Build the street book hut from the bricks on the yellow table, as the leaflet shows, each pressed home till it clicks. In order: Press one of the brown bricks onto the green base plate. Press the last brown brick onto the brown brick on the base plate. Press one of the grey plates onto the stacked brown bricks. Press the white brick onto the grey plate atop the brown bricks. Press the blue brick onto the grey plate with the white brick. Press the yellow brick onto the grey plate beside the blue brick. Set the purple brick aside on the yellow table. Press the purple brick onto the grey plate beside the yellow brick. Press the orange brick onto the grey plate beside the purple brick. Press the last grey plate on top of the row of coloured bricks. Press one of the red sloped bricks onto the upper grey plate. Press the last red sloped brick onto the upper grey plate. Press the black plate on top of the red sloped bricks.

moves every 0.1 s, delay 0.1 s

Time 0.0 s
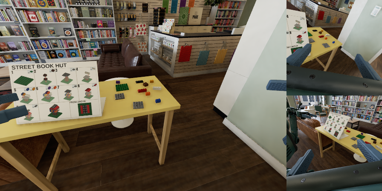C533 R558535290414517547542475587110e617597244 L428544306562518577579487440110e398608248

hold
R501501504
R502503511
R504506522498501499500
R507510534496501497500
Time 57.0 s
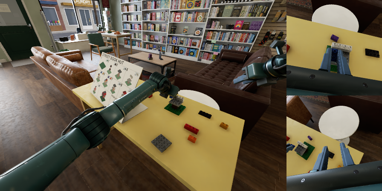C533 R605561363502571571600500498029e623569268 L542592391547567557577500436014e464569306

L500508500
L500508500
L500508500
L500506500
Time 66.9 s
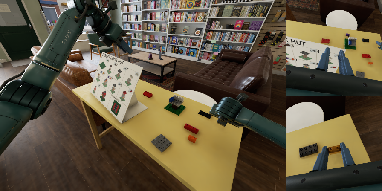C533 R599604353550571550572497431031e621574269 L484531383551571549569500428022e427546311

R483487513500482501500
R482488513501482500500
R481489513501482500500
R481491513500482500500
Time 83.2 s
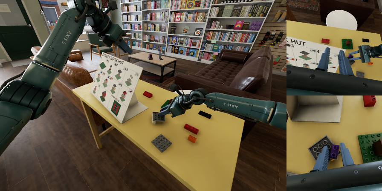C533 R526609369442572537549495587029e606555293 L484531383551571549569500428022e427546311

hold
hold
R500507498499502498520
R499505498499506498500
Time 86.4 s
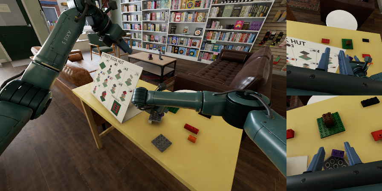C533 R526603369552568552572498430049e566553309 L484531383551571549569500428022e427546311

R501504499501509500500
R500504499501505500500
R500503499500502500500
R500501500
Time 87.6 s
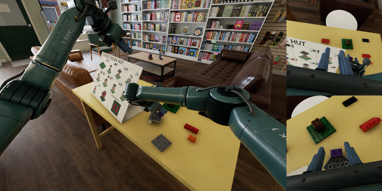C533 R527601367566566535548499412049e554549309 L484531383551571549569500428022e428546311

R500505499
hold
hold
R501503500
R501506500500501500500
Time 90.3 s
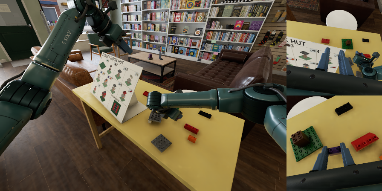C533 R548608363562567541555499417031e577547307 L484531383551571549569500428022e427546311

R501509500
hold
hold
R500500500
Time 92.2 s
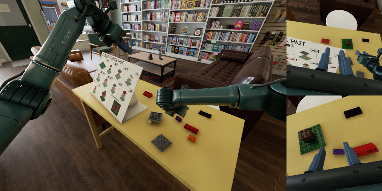C533 R548602364547572551574499433046e586542304 L484531383551571549569500428022e427546311

R494492501495482504500
R494493501495482503500
R494493500494482503500
R494493500494483503500e515493491
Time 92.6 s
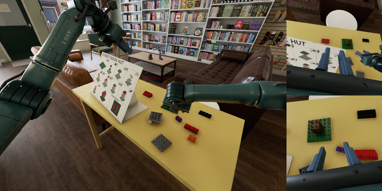C533 R545599364528578555590499456046e594539300 L484531383551571549569500428022e427546311

R494493500494483503500e512493492
R494493499494482502500e512495492
R493494498494482502500e510496493
R493494498494482501500
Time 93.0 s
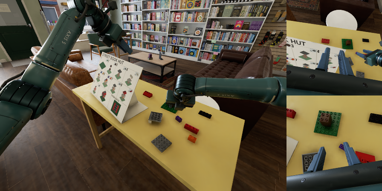C533 R543596364510584552598499481046e600537297 L484531383551571549569500428022e427546311

R493493499494482501500
R494493499494482501500
R494494497494482500500
R494494497494482499500
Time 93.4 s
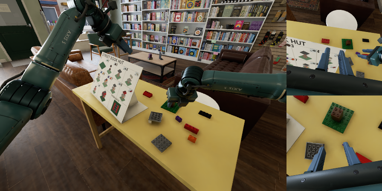C533 R540593363496589545600500509046e603535295 L484531383551571549569500428022e427546311

R494495497494482498500
R493495496494482498500
R493495496494482498500
R494495496494482498500
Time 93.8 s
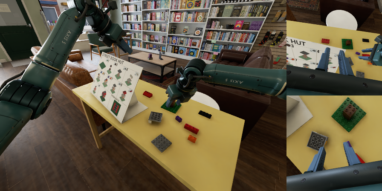C533 R537590362487593534593500536046e602535295 L484531383551571549569500428022e427546311

R494495496495482497500
R494496495495482497500
R494497495495482497500
R494497495495482496500
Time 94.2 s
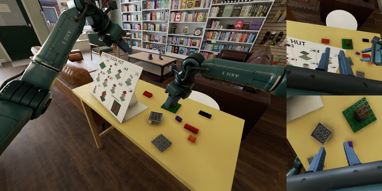C533 R534588360484596521580500560046e599535297 L484531383551571549569500428022e427546311

R494498496496482496500
R493498496496482496500
R494499496496483496500
R494500497497482496500
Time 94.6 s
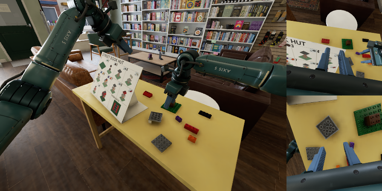C533 R531587358485598510561501579046e595535300 L484531383551571549569500428022e427546311

R494502497498482495500
R494503498498482495500
R494503499498482495500
R495504499498482495500
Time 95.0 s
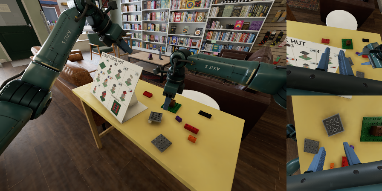C533 R529588357491600503536501593046e589535302 L484531383551571549569500428022e427546311

R495504500498482495500e485497505
R495504501499482495500
R496504501500482495500
R496505501500482495500
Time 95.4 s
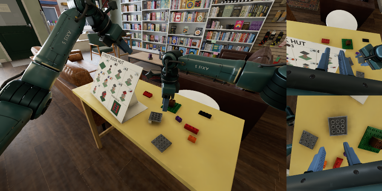C533 R526590357499600499509501600046e582535305 L484531383551571549569500428022e427546311

R496504502500483495500
R496504502501482495500
R497505502502482495500
R497505502501482495500
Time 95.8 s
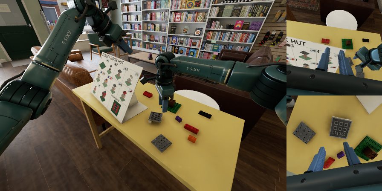C533 R525592358507600500481501598046e577535306 L484531383551571549569500428022e427546311

R497505503501482495500
R496505503502482495500
R497503502502486496500
R499501501
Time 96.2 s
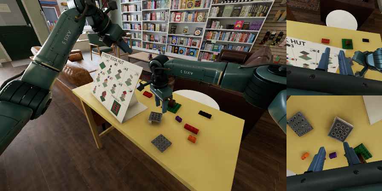C533 R523594359514599505456502590046e573535307 L484531383551571549569500428022e427546311

hold
hold
hold
R499502501502492498500
R497504503503484497500
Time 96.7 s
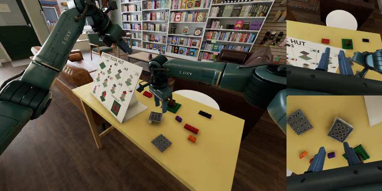C533 R523594359515599506453502588046e573535307 L484531383551571549569500428022e427546311

R496505504503482496500
R497506503503482496500
R497505503504482496500
R497505504504482496500
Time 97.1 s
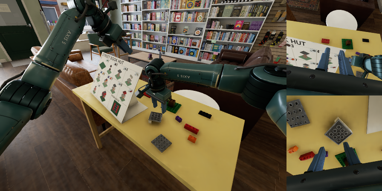C533 R522596360518597514432501573046e572535307 L484531383551571549569500428022e427546311

R496505504504482497500
R497506503504482498500
R497506503505482498500
R497506504505483498500
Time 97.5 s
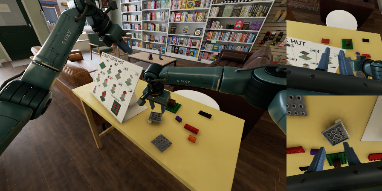C533 R520599362517595525414502552046e574535307 L484531383551571549569500428022e427546311

R497507504504485498500
R497508503503488499500
R498508501503492499500
R499507501502496499500
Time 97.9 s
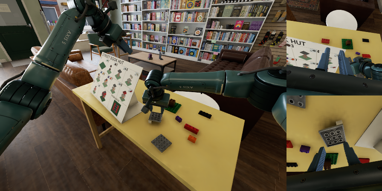C533 R519602363513593534405502530046e576537307 L484531383551571549569500428022e427546311

R500504501500498500500
hold
R500500500
hold
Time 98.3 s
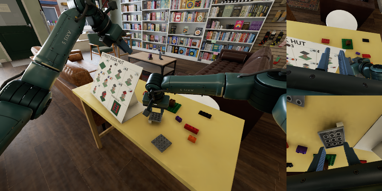C533 R519604364512592536403502526046e576537307 L484531383551571549569500428022e427546311

R500500499500500500537
R500501500
R500502500
R500503500
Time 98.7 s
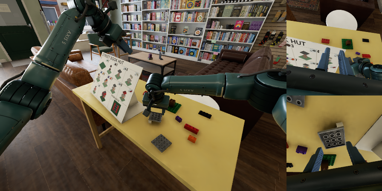C533 R519604364512592536403502526063e576538307 L484531383551571549569500428022e427546311

R500504500
R500506500
R500508500
R500510501
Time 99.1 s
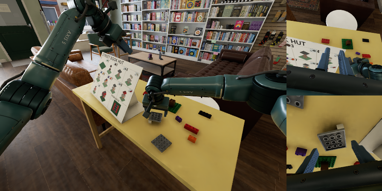C533 R519606364512593536403502526083e576539307 L484531383551571549569500428022e427546311

R500512501
R499513500
R500512500
R500509500
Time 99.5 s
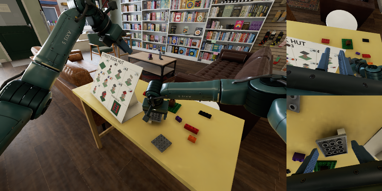C533 R518612364511593536403502526083e576541307 L484531383551571549569500428022e427546311

R500505500
hold
R500501500
hold
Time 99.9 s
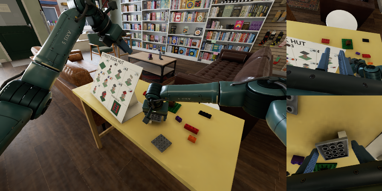C533 R519614364512592536403502526083e575543308 L484531383551571549569500428022e427546311

hold
R500500500501501500497
hold
R500499500500500500497
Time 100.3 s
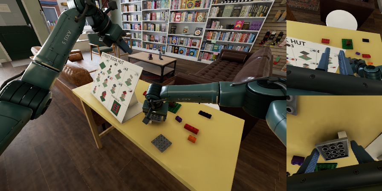C533 R519614364512592537404502527080e575543308 L484531383551571549569500428022e427546311

hold
R500500500500500500497
hold
R500500500500500500497
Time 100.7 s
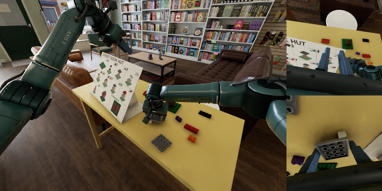C533 R519614364512592537404502527073e575543308 L484531383551571549569500428022e427546311

hold
R500500500500500500497
hold
R500500500500500500497
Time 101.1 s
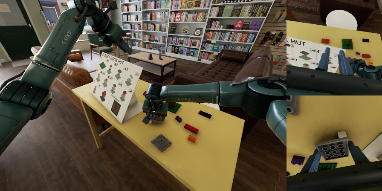C533 R519614364512592537404502527067e575543308 L484531383551571549569500428022e427546311

hold
R500500500500500500497
hold
R500499500
R500493500
R501484499499500500500
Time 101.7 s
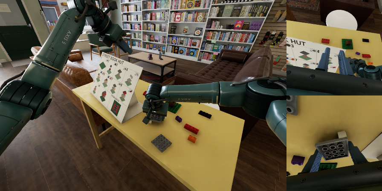C533 R519613364512592537404502527064e575543307 L484531383551571549569500428022e427546311

R505475497496504501500
R511470495493508502500e506483497
R515475493490511504500
R517483492489513505500
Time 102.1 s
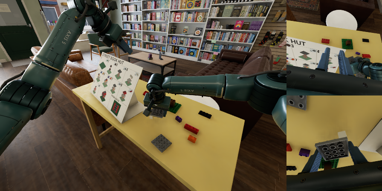C533 R521604363512594531405502532064e577537307 L484531383551571549569500428022e427546311

R518489491489513505500
R519491491489513505500
R520493491489513506500
R520495491489513507500
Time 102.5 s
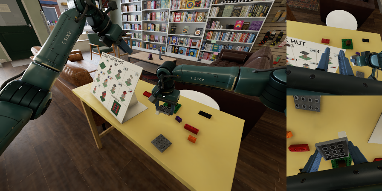C533 R529598359509599512414501551064e583536305 L484531383551571549569500428022e427546311

R519496491490513507500
R520496491491513507500
R520496491491513508500
R519497491491513509500
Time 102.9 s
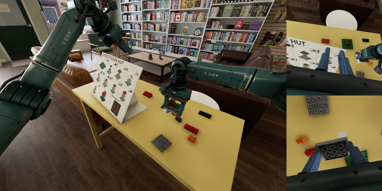C533 R538596355498600496426501567064e591537302 L484531383551571549569500428022e427546311

R519498492491513510500
R519498492492513510500
R519498492493513509500
R519499492493513510500
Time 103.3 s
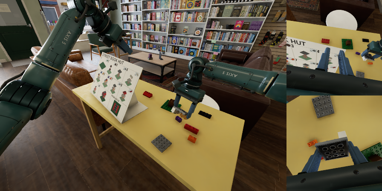C533 R546595351481597485441501581064e600541297 L484531383551571549569500428022e427546311

R519499493494513511500
R518499494494513511500
R518500494495513511500
R519500494496513511500
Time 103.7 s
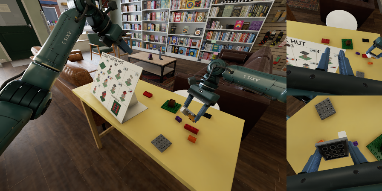C533 R555594347463591482458501591064e610544290 L484531383551571549569500428022e427546311

R519501494496513511500
R518501494496513512500
R518501495497513512500
R519501495498513512500
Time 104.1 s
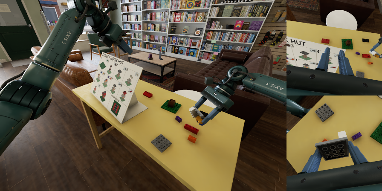C533 R563595345444582486478501598064e619548281 L484531383551571549569500428022e427546311

R519501496499513512500
R519503496499513512500
R519503496500513512500
R519504496501513513500
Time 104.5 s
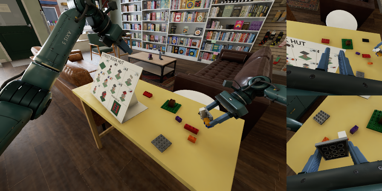C533 R571596343428569498498501600064e626552270 L484531383551571549569500428022e427546311

R519505497501513513500
R518508498501513512500
R516510498502513512500
R515513498503513512500
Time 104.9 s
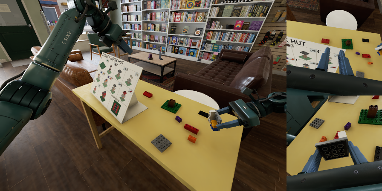C533 R580598341417554515518501598064e631555259 L484531383551571549569500428022e427546311

R514518499503511509500
R511521500502508507500
R506517500502505504500
R502512500501502502500
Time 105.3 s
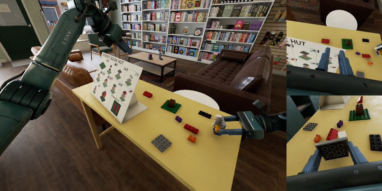C533 R586606340414541531534501594064e632558252 L484531383551571549569500428022e427546311

R500506500e499499504
hold
R500500500
hold
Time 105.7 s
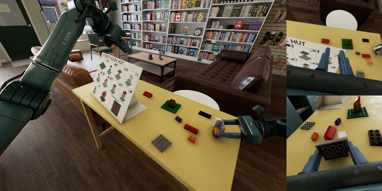C533 R586609340414539533536500593064e632558253 L484532383551571549569500428022e427547311

hold
hold
R500502500
R500504500
R500505500
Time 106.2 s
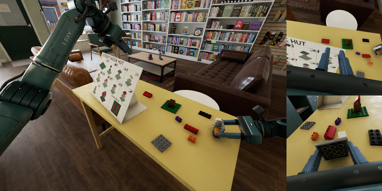C533 R586610340414539533536500593064e632558253 L484532383551571549569500428022e427547311

R500504500
R500503500
R500502500
hold
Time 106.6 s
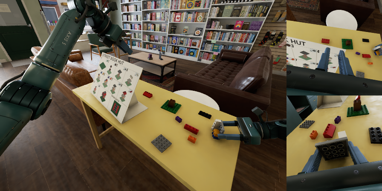C533 R586612340414539533536501593064e632559253 L484532383551571549569500428022e427547311

hold
R499500500500500500519
hold
R500500500
hold
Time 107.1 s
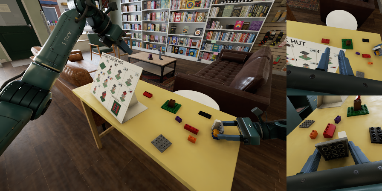C533 R586612340414539533536500593072e632559253 L484532383551571549569500428022e427547311

hold
hold
hold
R500500500499500497500
R500501500498500494500
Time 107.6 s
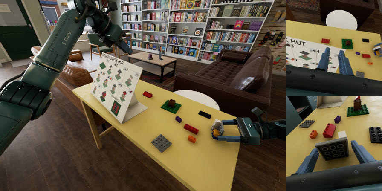C533 R586612340414539533536501593083e632559253 L484532383551571549569500428022e427547311

R501501500496500491500
R501502499495500487500
R501502499494500484500
R501501500493500484500
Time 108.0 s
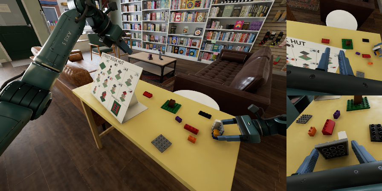C533 R586613340420553530536500593083e632557253 L484532383551571549569500428022e427547311

R501501500493500484500
R501502499494500483500
R502502499494500483500
R502502499493500483500
